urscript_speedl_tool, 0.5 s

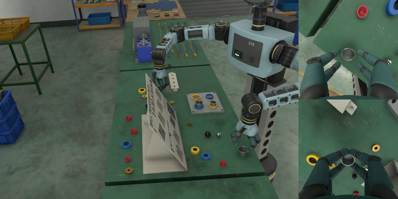R 17 821 1346, -1 100 -1, 64 0 -77, 1, tips 20 -7 128, 19 10 129, -19 11 130, -19 -12 130. L 368 829 842, 0 100 0, -72 0 69, 39, tips 19 28 131, 19 -27 131, -19 -27 131, -19 28 131. Base. Camera 889, -3 56 83, 100 6 0

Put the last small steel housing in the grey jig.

speedl(in_tool([0.146, 0.166, -0.016, 0.01, 0.01, 0.00]), a=5) # right
rq_move(255) # right
set_thumb([0.000, 0.000, 0.000]) # right
set_index([0.000, 0.000, 0.000]) # right
set_middle([0.000, 0.000, 0.000]) # right
set_ring([0.000, 0.000, 0.000]) # right
speedl(in_tool([0.000, 0.000, 0.000, 0.00, 0.00, 0.00]), a=5) # left
rq_move(166) # left
set_thumb([0.000, 0.000, 0.000]) # left
set_index([0.000, 0.000, 0.000]) # left
set_middle([0.000, 0.000, 0.000]) # left
set_ring([0.000, 0.000, 0.000]) # left
set_base([0.000, 0.000, 0.000])
